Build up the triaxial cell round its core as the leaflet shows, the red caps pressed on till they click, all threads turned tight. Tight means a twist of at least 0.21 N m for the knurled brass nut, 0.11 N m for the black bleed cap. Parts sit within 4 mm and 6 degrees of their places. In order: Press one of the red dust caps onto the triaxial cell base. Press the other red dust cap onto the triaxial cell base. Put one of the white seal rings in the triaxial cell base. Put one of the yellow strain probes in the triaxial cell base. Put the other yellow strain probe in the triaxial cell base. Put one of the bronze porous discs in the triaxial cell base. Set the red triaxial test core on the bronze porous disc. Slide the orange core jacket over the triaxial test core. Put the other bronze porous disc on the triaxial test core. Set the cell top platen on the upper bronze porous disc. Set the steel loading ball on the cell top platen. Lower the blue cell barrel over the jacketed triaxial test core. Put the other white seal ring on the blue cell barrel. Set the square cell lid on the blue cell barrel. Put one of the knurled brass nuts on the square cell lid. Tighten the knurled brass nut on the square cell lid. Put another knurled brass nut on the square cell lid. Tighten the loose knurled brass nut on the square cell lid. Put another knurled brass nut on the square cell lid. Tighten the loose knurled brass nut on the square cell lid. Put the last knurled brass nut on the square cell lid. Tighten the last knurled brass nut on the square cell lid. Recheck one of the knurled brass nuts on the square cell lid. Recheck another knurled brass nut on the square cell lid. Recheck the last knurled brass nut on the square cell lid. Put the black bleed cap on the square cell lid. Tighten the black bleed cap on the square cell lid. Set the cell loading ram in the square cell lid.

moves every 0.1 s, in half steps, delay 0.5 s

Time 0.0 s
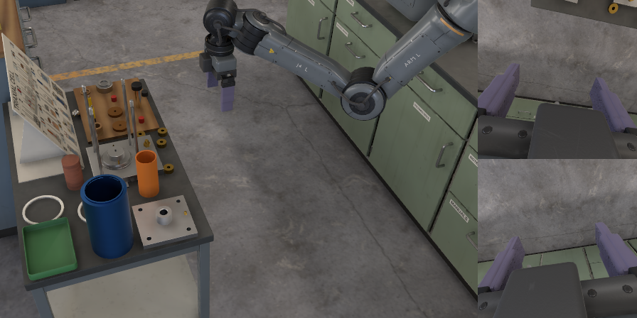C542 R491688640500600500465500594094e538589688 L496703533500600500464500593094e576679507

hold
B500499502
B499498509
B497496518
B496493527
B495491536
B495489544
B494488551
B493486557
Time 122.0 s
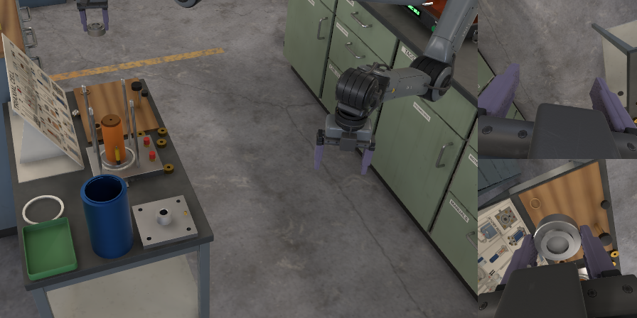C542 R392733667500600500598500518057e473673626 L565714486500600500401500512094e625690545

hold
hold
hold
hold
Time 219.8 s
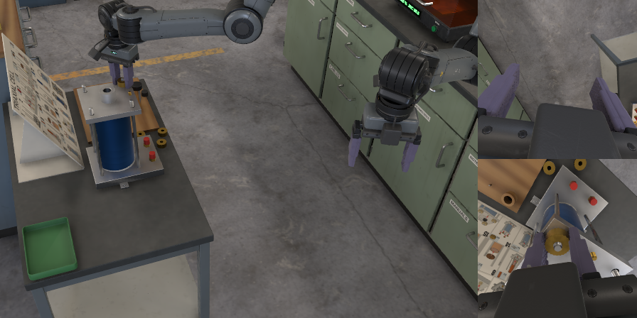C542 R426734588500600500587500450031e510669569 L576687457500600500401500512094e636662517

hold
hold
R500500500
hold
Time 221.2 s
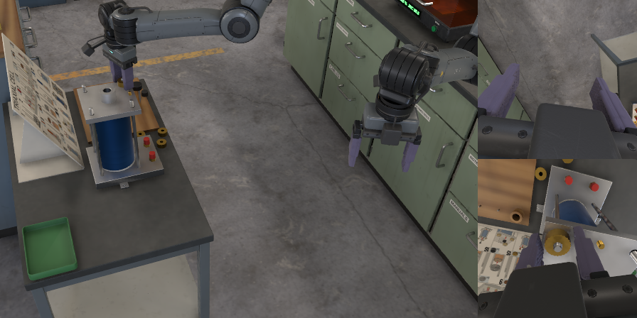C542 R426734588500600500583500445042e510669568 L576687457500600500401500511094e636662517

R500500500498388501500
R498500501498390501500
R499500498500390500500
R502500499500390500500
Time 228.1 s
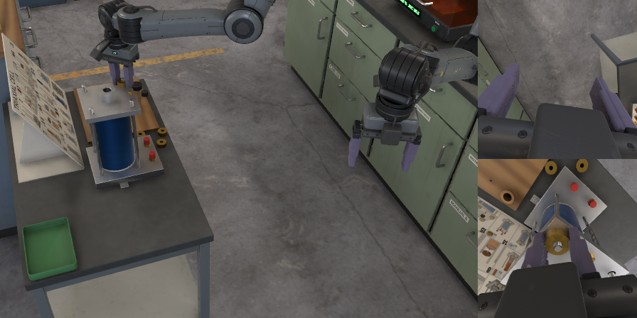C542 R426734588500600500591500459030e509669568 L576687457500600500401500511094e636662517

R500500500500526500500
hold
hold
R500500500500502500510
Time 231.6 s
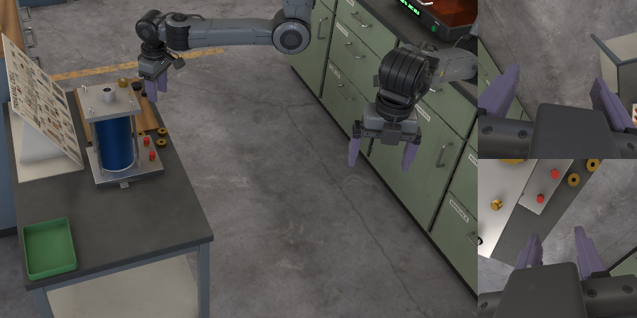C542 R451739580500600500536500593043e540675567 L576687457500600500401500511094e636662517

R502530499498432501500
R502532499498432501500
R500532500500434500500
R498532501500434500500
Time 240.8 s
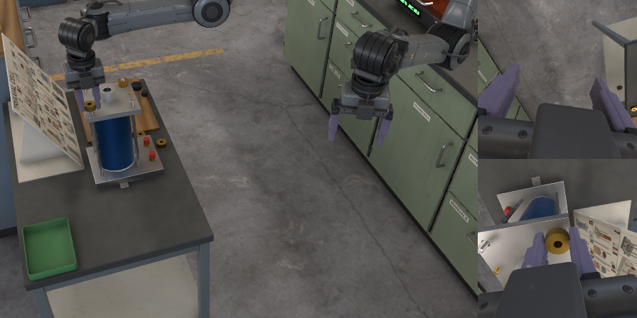C542 R410729553500600500406500465031e487668585 L571696488500600500401500512094e631672548

R500500500499548503500
R500500500499596503500
R499500498500612500500
R499502498500614500500
R499502498498614501500
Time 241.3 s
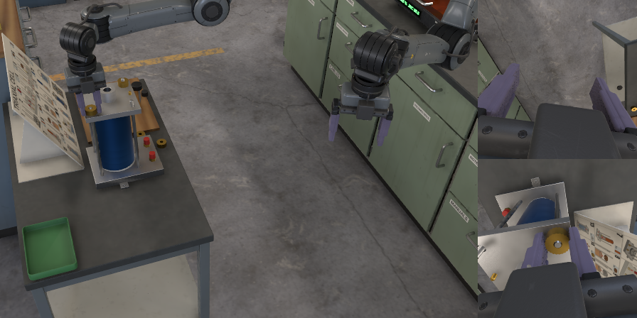C542 R410732553500600500406500465031e487668587 L571696488500600500401500512094e631672548

R499500498498614501500
R499500498498616501500
R499502498498616501500
R499502498498614501500
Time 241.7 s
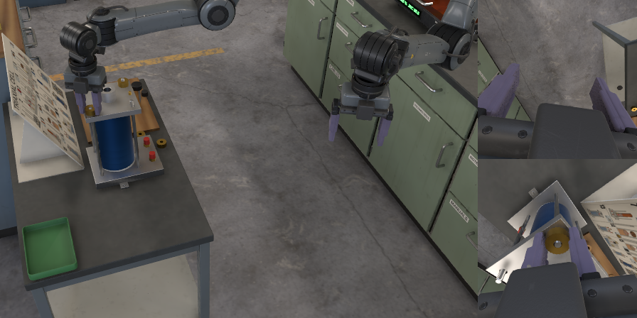C542 R410732553500600500405499531031e492671585 L571696488500600500401500512094e631672548

R499502498498614501500
R499502498498614501500
R499502498498614501500
R499502498498614501500
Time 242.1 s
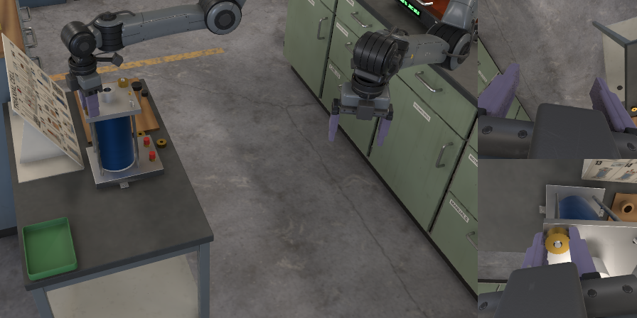C542 R410732553500600500452500588030e494672584 L571696488500600500401500512094e631672548

R499502498498614501500
R499502498498614501500
R499502498498614501500
R499502498498614501500
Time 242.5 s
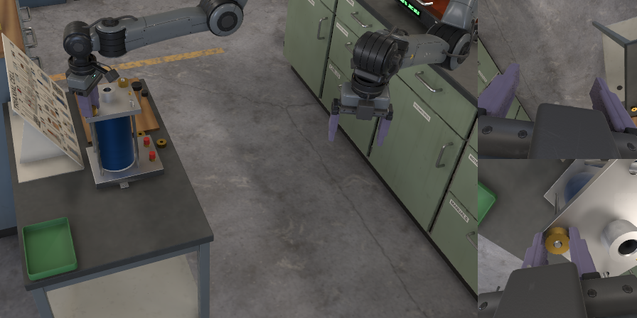C542 R410732553500600500546500589030e495672581 L571696488500600500401500512094e631672548

R499502498498616501500
R499502498499616503500
R499502498499610503511e488478466
R499502498498582501500
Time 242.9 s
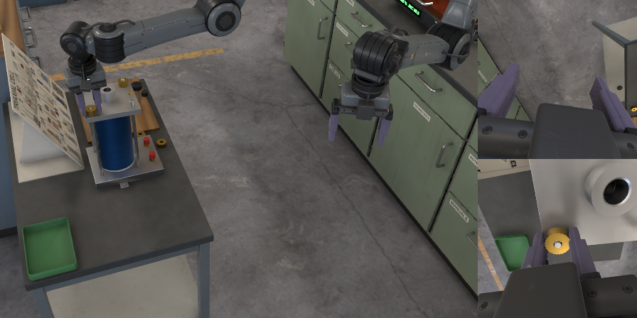C542 R410732553500600500597500523030e492669577 L571696488500600500401500512094e631672548

R499502498500550500500
R499502498500524500500
hold
hold
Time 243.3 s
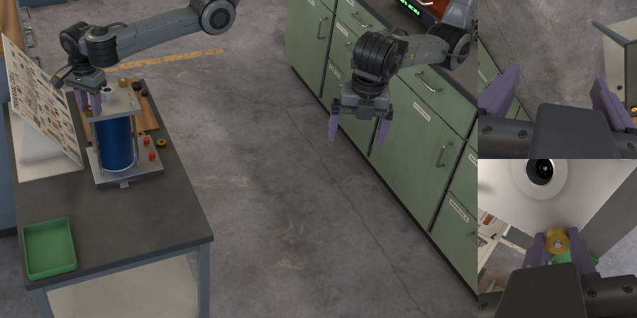C542 R410732553500600500580500441031e489664570 L571696488500600500401500512094e631672548

hold
hold
R500500500501450502500
R500500500501400502500
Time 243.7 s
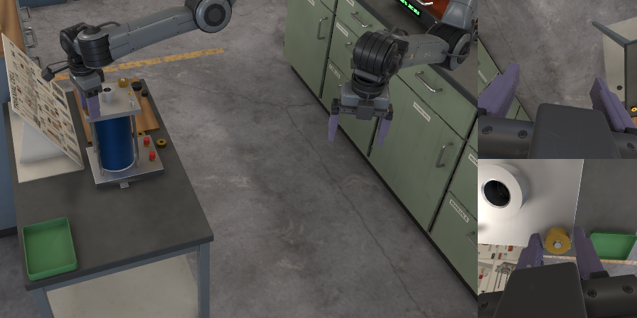C542 R410733553500600500557500418041e487662567 L571696488500600500401500512094e631672548

R503502501500386500500
R500500500499386498500
R500500500500384500500
R500502500498384501500
R501504502500386500500
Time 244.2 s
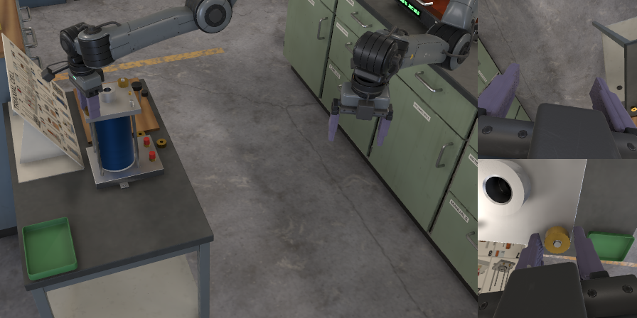C542 R410733553499600500576501435041e489665571 L571696487500600500401500512094e631672548

R498500501500386500500
R500500500500384500500
R500502500500386500500
R500502500500386500500
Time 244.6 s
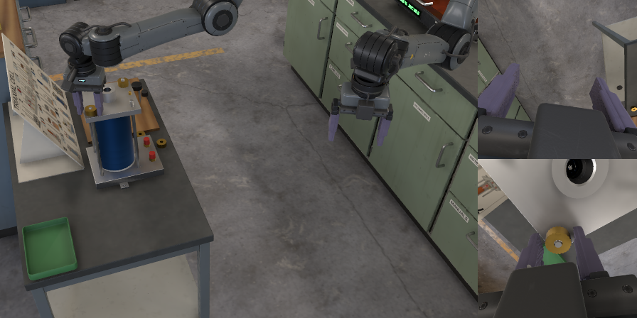C542 R410733553500600500598500519041e493670578 L571696488500600500401500512094e631672548

R500500500500386500500
R500500500499384498500
R500502500499384498500
R497500499500386500500
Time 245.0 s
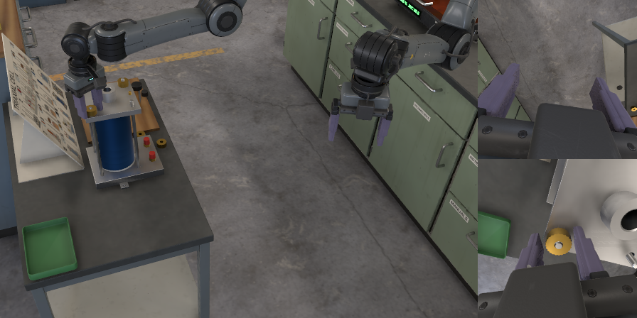C542 R410733553499600501547500588041e495672582 L571696488500600500401500512094e631672548

R500500500500386500500
R500502500500384500500
R500502500500384500500e474486511
R500500500500386500500
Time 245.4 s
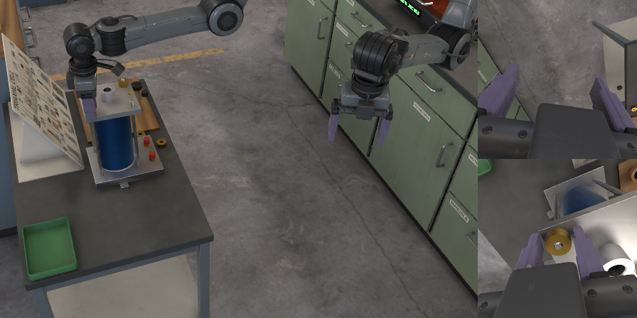C542 R410733553500600500461500592041e495672584 L571696488500600500401500512094e631672548

R500500500499386498500
R500502500499386498500
R500500500500390500485
R500500500500418500500
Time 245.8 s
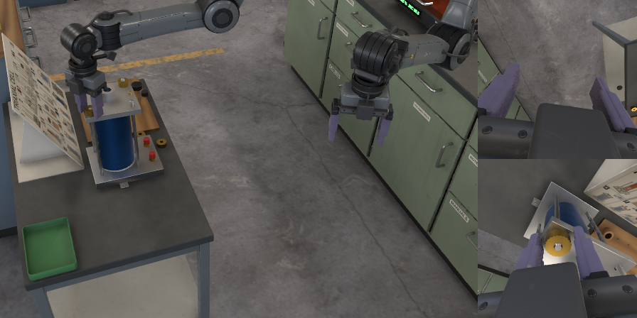C542 R410734553499600500407499538041e492671585 L571696488500600500401500512094e631672548

R500502500499460498500
R500500500499528498500
R500500500500588500500
R501502497498612501500
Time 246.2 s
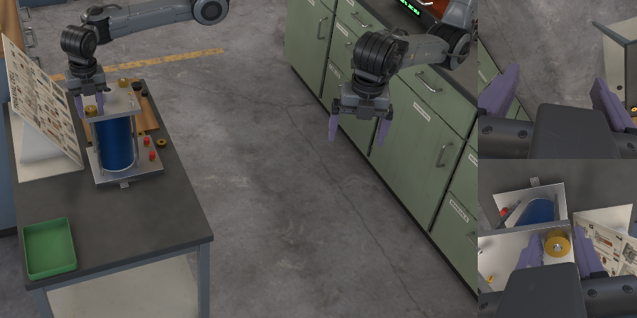C542 R409734553499600500418499443042e483666589 L571696487500600500401500512094e631672548

R500502496498616501500
R500502496500618500500
R498502496500618500495
R498500496498618501500
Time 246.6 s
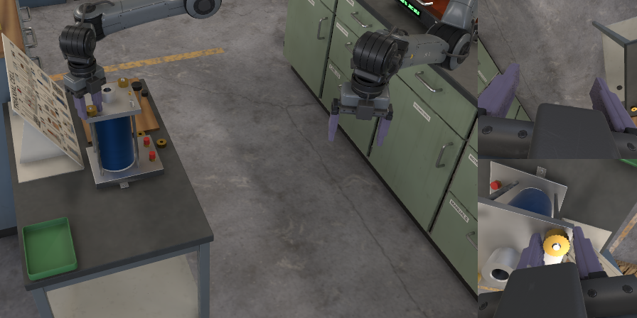C542 R409734553500600500422500437031e484666589 L571696488500600500401500512094e631672548

R498500496498620501500
R497502497498620501500
R497502497499618503500
R497502497501618502500
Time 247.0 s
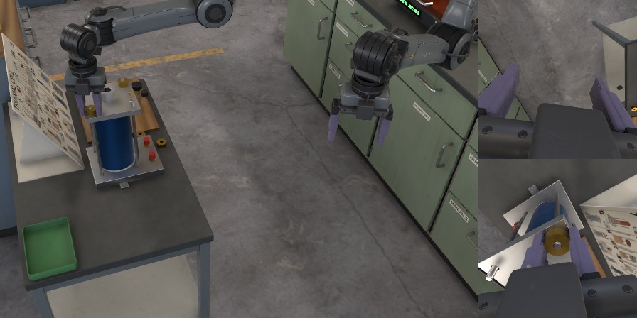C542 R410734553500600500402500520031e491670586 L571696488500600500401500512094e631672548

R497502497498618501500
R495502498498618501500
R496500500500618500500
R496500500499620503500
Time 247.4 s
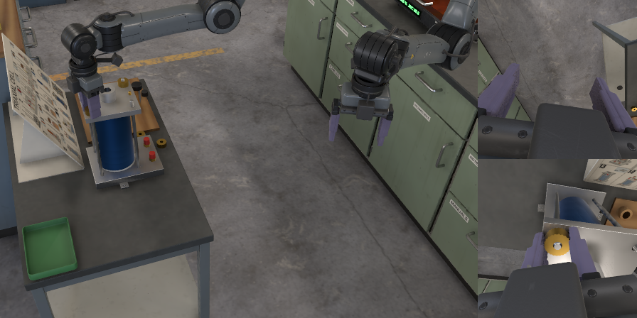C542 R410734553500600500454500589031e495672584 L571696488500600500401500511094e631672548

R496500500499620503500
R496500502500618500500
R496500502500618500500
R496500502500618500500
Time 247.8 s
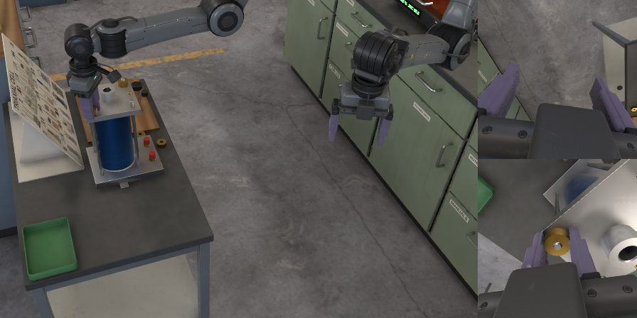C542 R410734553500600500540500592031e495672581 L571696488500600500401500511094e631672548

R499500503500612500511
R499500503500586500500
R501500502500552500500
R501500502500524500500
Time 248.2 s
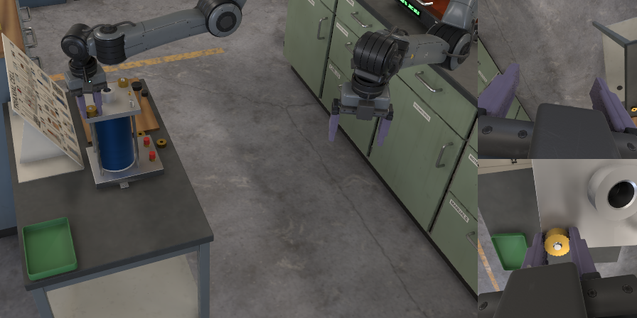C542 R410734553500600500596500527031e493669577 L571696487500600500401500511094e631672548

hold
hold
hold
hold
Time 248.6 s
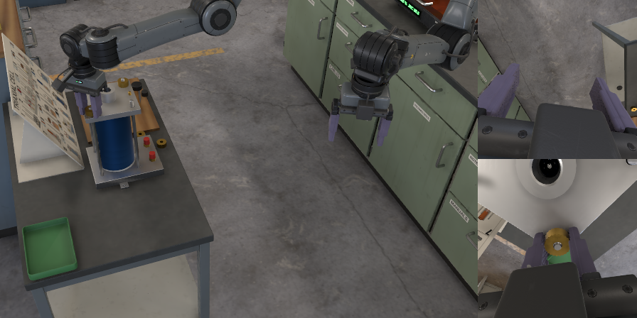C542 R410734553500600500590500456041e490666571 L571696487500600500401500512094e631672548

R499500498500450500500
R499500498500402500500
R501502502501386502500
R501502502500384500500
R502502499500384500500
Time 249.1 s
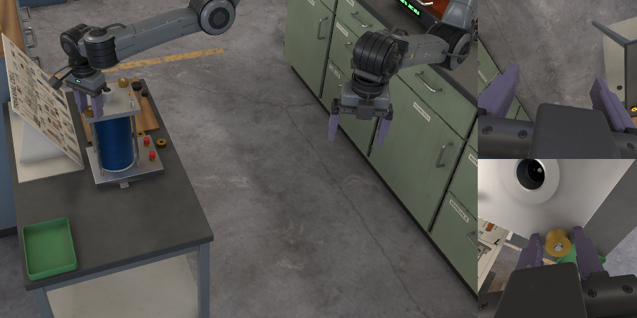C542 R410734553500600500587500451042e490665571 L571696488500600500401500512094e631672548

R501500502498384501500
R501500502500386500500
R501502502500386500500
R499500498500384500500
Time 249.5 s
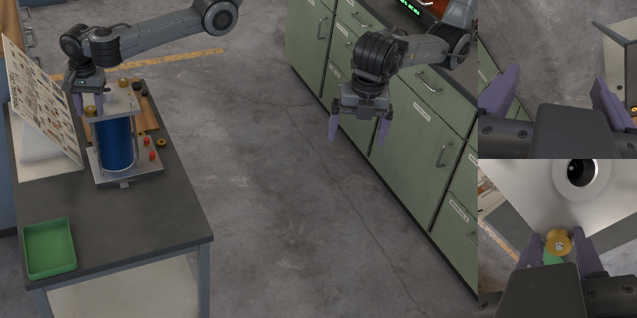C542 R410734553500600500598500519041e493670577 L571696488500600500401500512094e631672548

R500500500500384500500
R500500500500386500500
R500500500500386500500
R502500499499384498500
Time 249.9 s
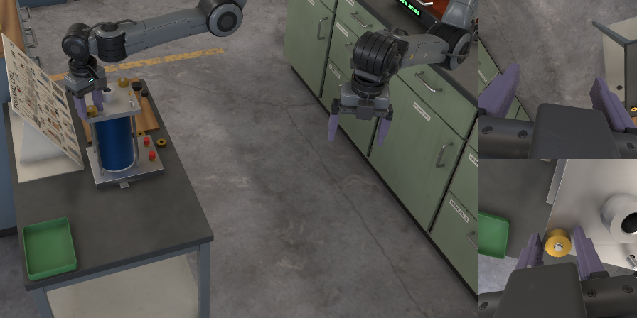C542 R410734553499600500547500588042e495672582 L571696488500600500401500512094e631672548

R500500500499384498500
R500500500500386500500
R500500500500386500500
R500500500500386500500e469482513
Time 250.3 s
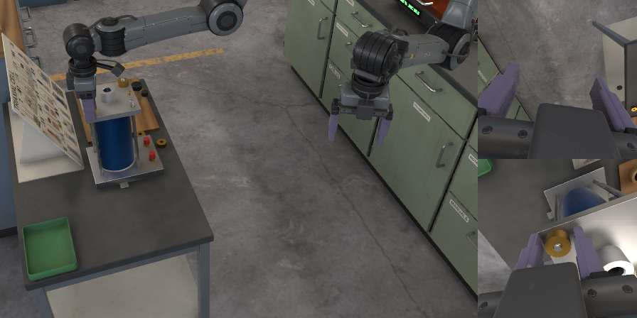C542 R410734553499600500461500592042e495672584 L571696488500600500401500512094e631672548

R501500502500386500500
R499500503500384500500
R500500500500390500485
R500500500500420500500
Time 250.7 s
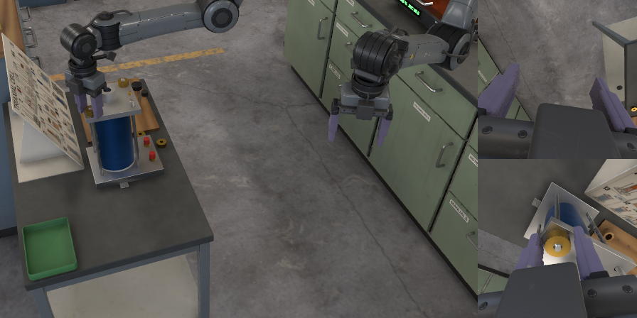C542 R410734553500600500404500527042e491671586 L571696488500600500401500512094e631672548

R503500501499460498500
R502500499499526498500
R499500498500588500500
R499500498500614500500
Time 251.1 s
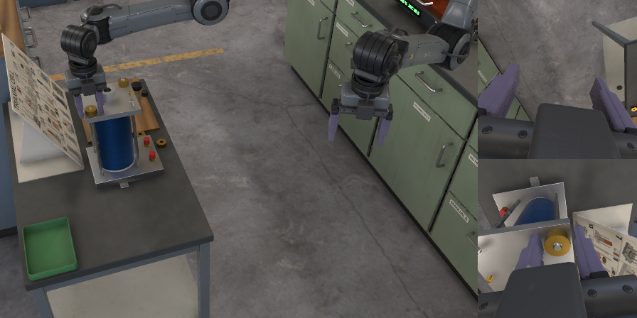C542 R410734553499600500412499452042e485667588 L571696488500600500401500512094e631672548

R499500498500618500494
R499500498498618501500
R499500498498618501500
R499500498498620501500
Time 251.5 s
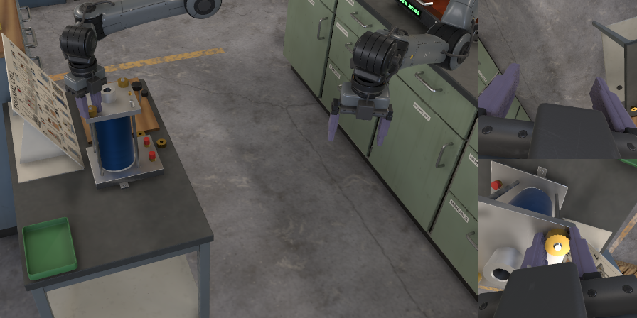C542 R410734553500600500429500430032e482665590 L571696488500600500401500512094e631672548

R499500498498620501500
R499500498498618501500
R497500499498618501500
R497500499498618501500
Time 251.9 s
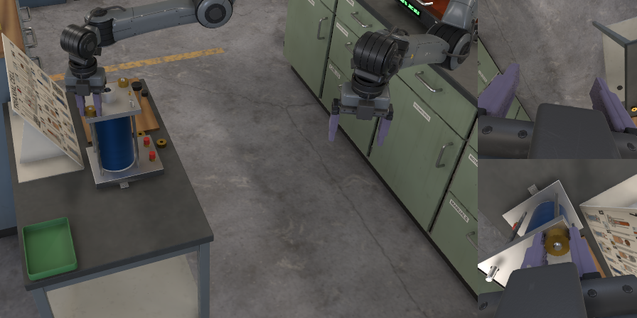C542 R410734553500600500400500509031e489670587 L571696488500600500401500512094e631672548

R497500499498618501500
R497500499498620501500
R497500499498620501500
R497500499498618501500
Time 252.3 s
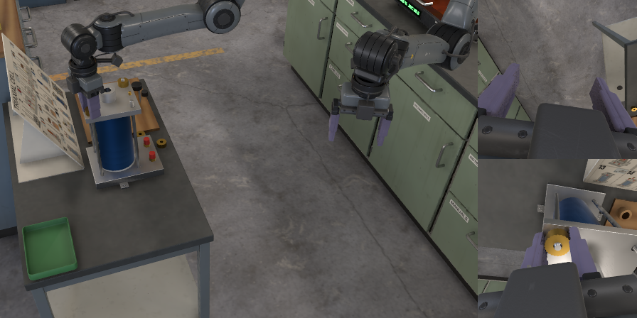C542 R410734553500600500454500589031e494672584 L571696488500600500401500512094e631672548

R497500499498618501500
R498500501500620500500
R498500501500618500500
R498500501498620501500
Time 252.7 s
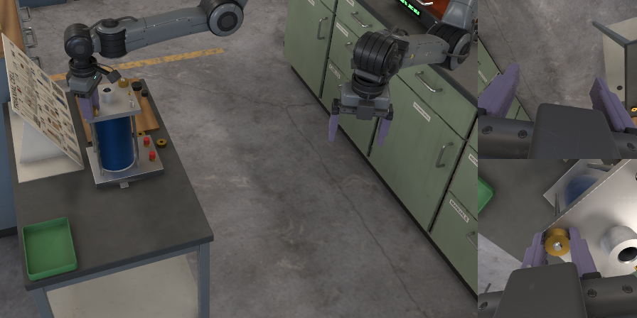C542 R410734553500600500540500592031e495672581 L571696488500600500401500512094e631672548

R498500501500614500511
R500500500500584500500
R500500500501552502500
R500500500500526500500
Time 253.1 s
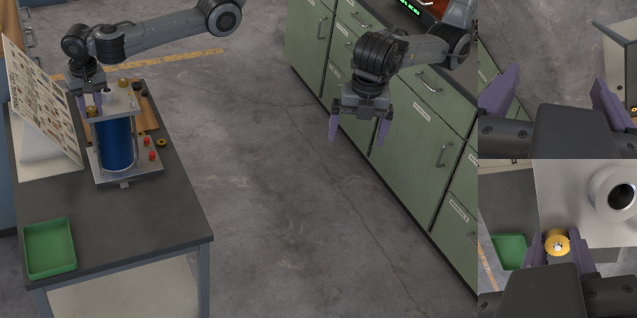C542 R410734553500600500596500527031e493669577 L571696487500600500401500512094e631672548

hold
hold
hold
hold
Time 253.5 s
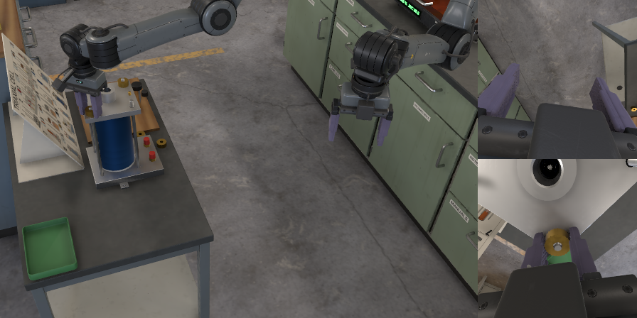C542 R410734553500600500591500458031e490666571 L571696487500600500401500512094e631672548

hold
hold
R500500500500452500500
R500500500500402500500
R501502502500386500500
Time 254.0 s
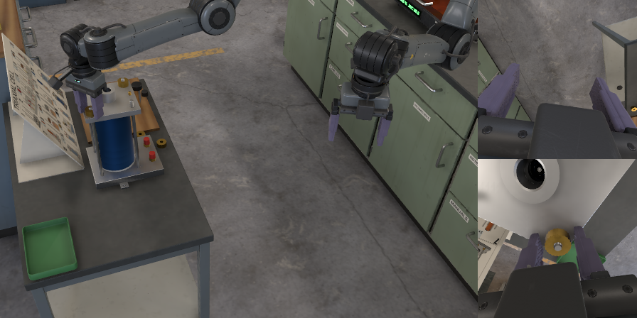C542 R410734553500600500587500451042e490666571 L571696488500600500401500512094e631672548

R500502500500384500500
R500500500500384500500
R500500500498386501500
R501500502498386501500
R503502501500386500500
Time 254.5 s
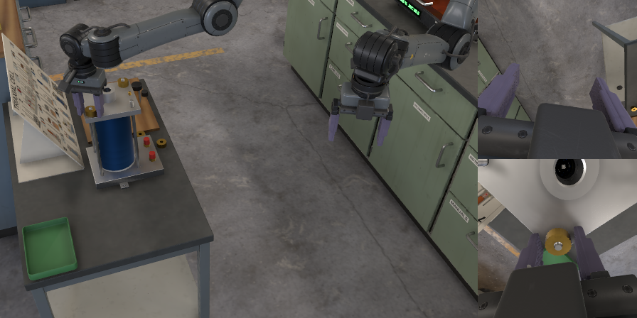C542 R410734553500600500600500508042e492669576 L571696488500600500401500512094e631672548

R499500498500384500500
R500500500500384500500
R500500500500386500500
R500502500500386500500
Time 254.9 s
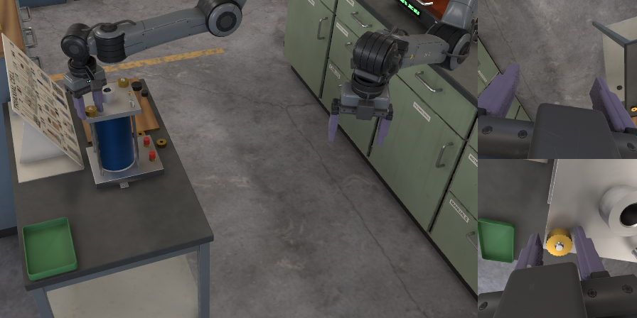C542 R410734553500600500557500583042e495672581 L571696488500600500401500512094e631672548

R500500500500384500500
R501500502500384500500
R498500505500384500500
R499500503500386500500
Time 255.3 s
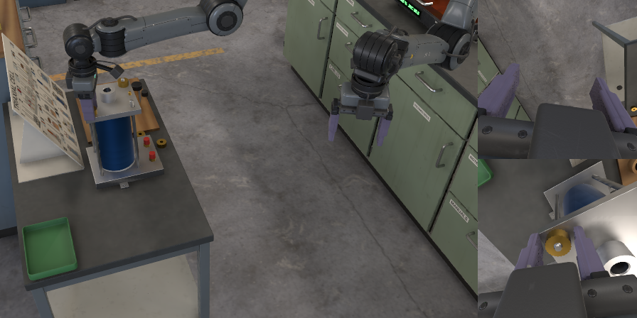C542 R410734553499600500471500596042e495672584 L571696488500600500401500512094e631672548

R500500500500386500500
R500500500502386499500e464478513
R500500500500384500500
R500500500500390500485
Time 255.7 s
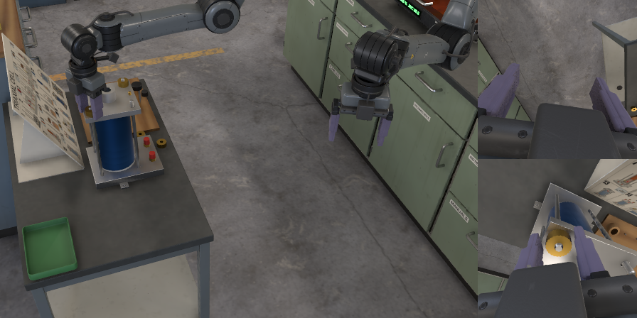C542 R410734553499600500407500538042e492671585 L571696488500600500401500512094e631672548

R500500500500418500500
R500500500500460500500
R502500499499528498500
R500500500499588498500
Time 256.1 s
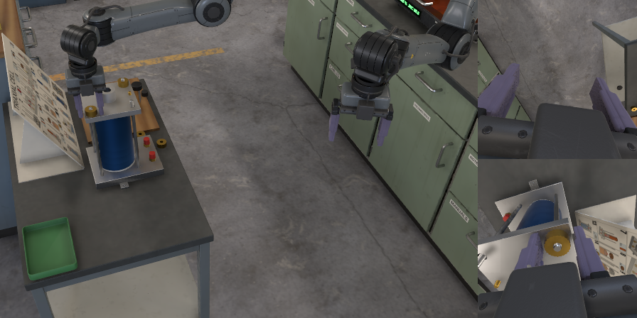C542 R410734553499600500407499462042e488669587 L571696488500600500401500512094e631672548

R499500498500614500500
R499500498500618500500
R499500498498618501495
R499500498498620501500
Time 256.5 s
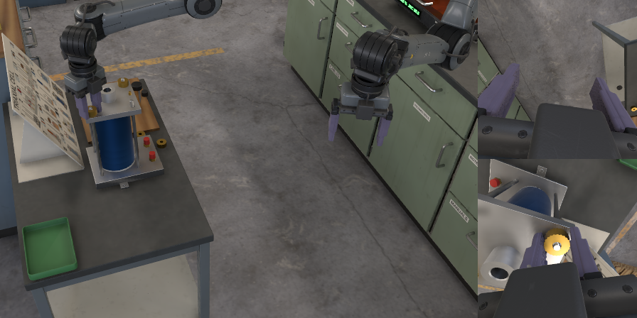C542 R410734553500600500429500430031e483665590 L571696488500600500401500512094e631672548

R499500498498620501500
R499500498498620501500
R499500498498620501500
R497500499498620501500
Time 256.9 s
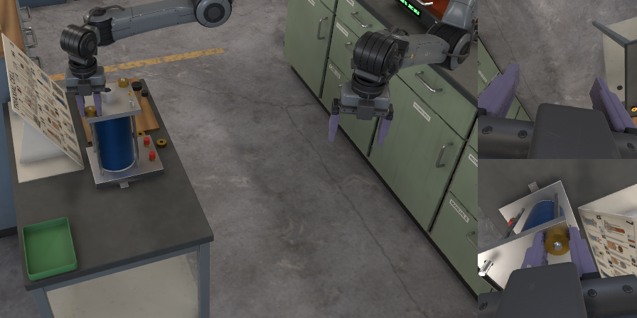C542 R410734553500600500400500508031e490670587 L571696488500600500401500512094e631672548

R497500499498620501500
R497500499498620501500
R497500499498620501500
R497500499498620501500
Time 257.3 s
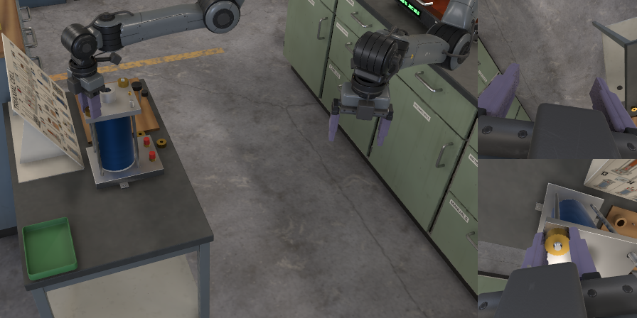C542 R410734553500600500435500576031e493672585 L571696488500600500401500512094e631672548

R497500499498620501500
R497500499498620501500
R498500501498620501500
R498500501500620500500
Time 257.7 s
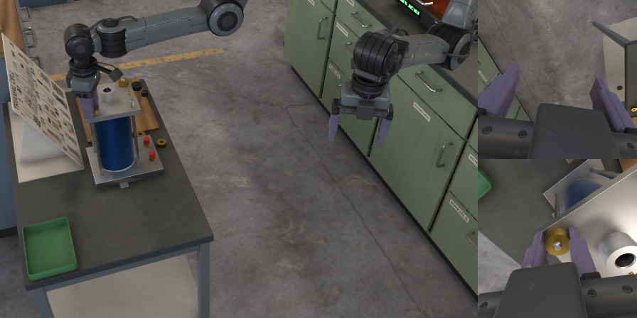C542 R410734553500600500518500598031e495672583 L571696487500600500401500512094e631672548

R498500501500620500500
R498500501500614500511
R500500500500586500500
R500500500500552500500
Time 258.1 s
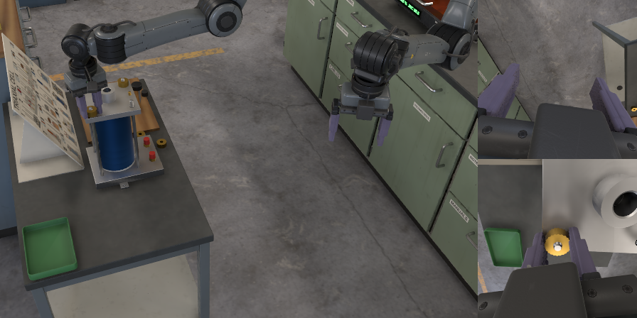C542 R410734553500600500593500538031e493670578 L571696487500600500401500512094e631672548

R500500500500526500500
hold
hold
hold
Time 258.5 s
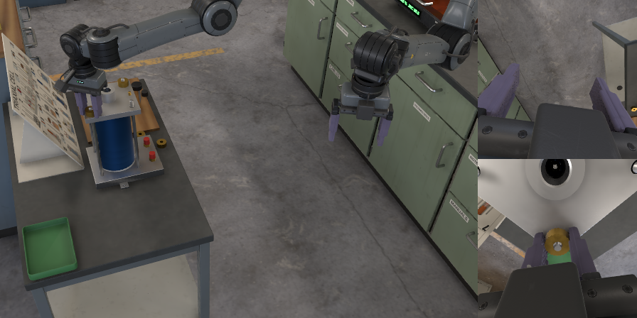C542 R410734553500600500594500466031e491667573 L571696487500600500401500512094e631672548

hold
hold
R500500500500452500500
R500500500500402500500
